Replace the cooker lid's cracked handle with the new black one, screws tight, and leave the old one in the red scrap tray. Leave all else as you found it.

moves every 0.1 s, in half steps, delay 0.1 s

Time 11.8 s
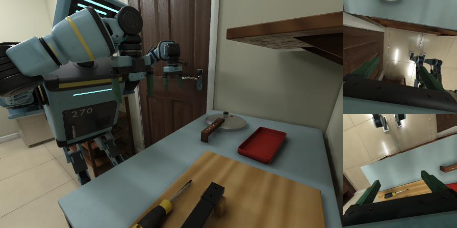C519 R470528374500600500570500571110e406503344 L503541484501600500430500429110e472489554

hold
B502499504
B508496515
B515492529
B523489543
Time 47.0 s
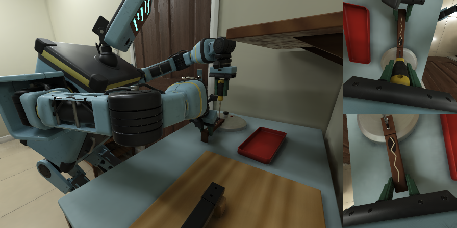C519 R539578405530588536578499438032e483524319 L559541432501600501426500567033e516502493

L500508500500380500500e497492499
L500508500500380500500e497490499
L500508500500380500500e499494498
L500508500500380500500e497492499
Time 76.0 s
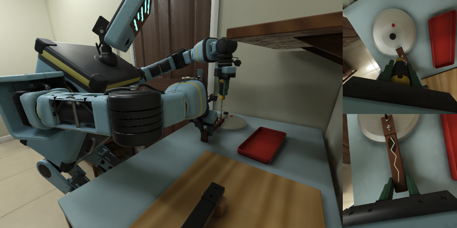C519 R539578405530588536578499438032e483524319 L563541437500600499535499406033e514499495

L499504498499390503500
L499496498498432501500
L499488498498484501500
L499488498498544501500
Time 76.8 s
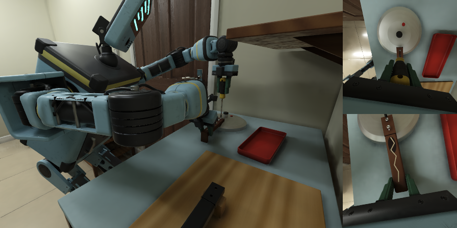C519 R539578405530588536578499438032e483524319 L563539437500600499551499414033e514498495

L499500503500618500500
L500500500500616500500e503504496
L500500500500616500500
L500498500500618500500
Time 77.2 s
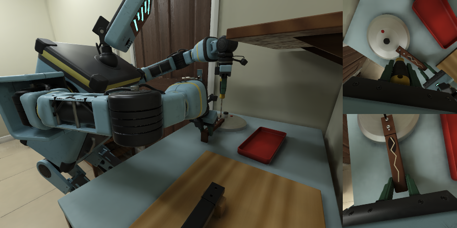C519 R539578405530588536578499438032e483524319 L563539437499600499465499406033e515500495

L500500500500618500500e504510498
L500500500500616500500
L500498500500616500500e502506499
L500500500500618500500
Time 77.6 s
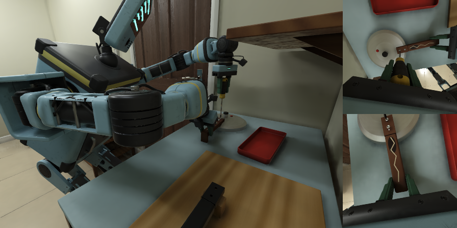C519 R539578405530588536578499438032e483524319 L563539437499600501406499467033e516502494

L502500499500618500500e502506499
L500500500500618500500
L500498500499618498500e502506504
L500500500500616500500
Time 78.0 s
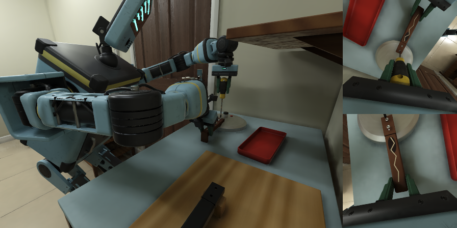C519 R539578405530588536578499438032e483524319 L563539437500600501415500553033e516504494

L500500500500616500500e501504502
L500500500500618500500
L500498500500618500500
L500500500500618500500e501504502
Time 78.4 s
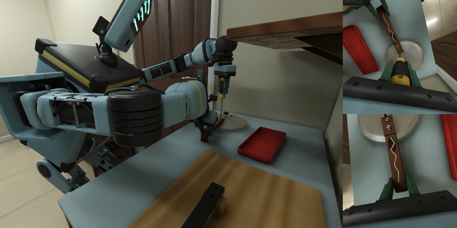C519 R539578405530588536578499438032e483524319 L563539437501600500487500599033e516505495

L499502498500610500500
L499510498500568500500
L500518500500524500500
hold
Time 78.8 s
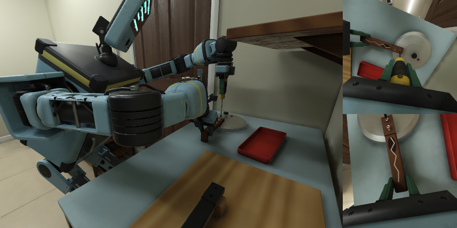C519 R539578405530588536578499438032e483524319 L563540437501600500556499583033e517507495

L500506500
hold
hold
L500506500498450501500
L500508500498402501500e500494500
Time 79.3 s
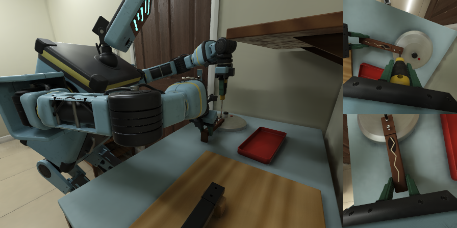C519 R539578405530588536578499438032e483524319 L563541437502600500558499581033e517508495

L500508500498382501500e498490501
L500508500501380502500e500494496
L500508500501380502500e500496496
L500508500501380502500e500496496
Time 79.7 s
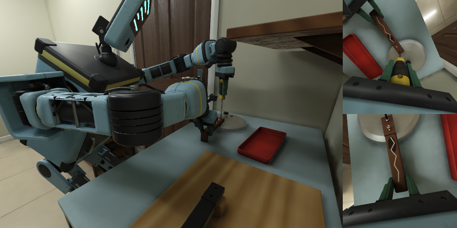C519 R539578405530588536578499438032e483524319 L563541437502600500482500598033e516506495

L500508500499380503500e499496498
L500508500499382503500e499496498
L498508501501382502500e499496498
L498508501501380502500e498498501
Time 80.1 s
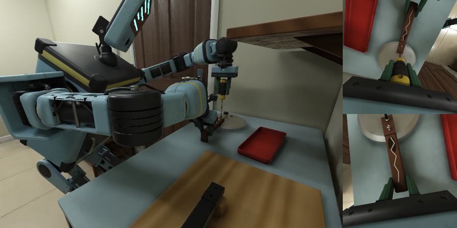C519 R539578405530588536578499438032e483524319 L563541437501600501418501558033e516504495

L498508501501380502500e498498501
L500508500499380503500e499494498
L499508498499380503500e499494498
L499508498501380502500e497494499
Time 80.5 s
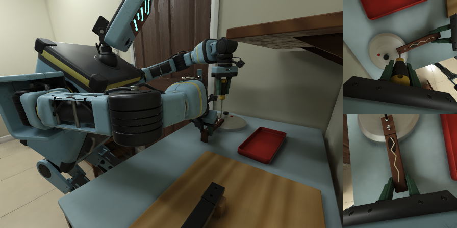C519 R539578405530588536578499438032e483524319 L563541437500600500407500463033e516503495

L497508499499380503500e498494501
L498508501499380503500e497496504
L499508498499382503500e498496501
L499508498499382503500e498494501
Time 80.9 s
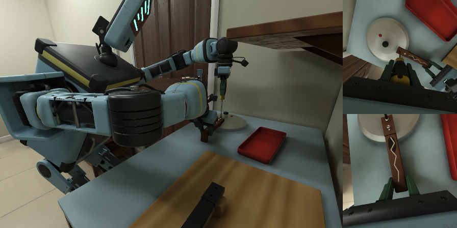C519 R539578405530588536578499438032e483524319 L563541437500600500470500405033e515501495

L499508498498380501500e497492504
L499508498498380501500e497492504
L499508498498380501500e498492501
L499508498498388501500e496490502
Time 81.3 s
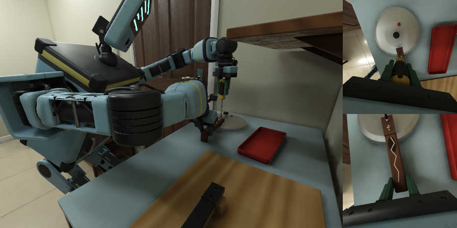C519 R538578405530588536578499438032e483524319 L563541437500600499554499416033e514498495

L500500500498430501500
L500492500499482503500
L500490500499542503500
L499494498500592500500
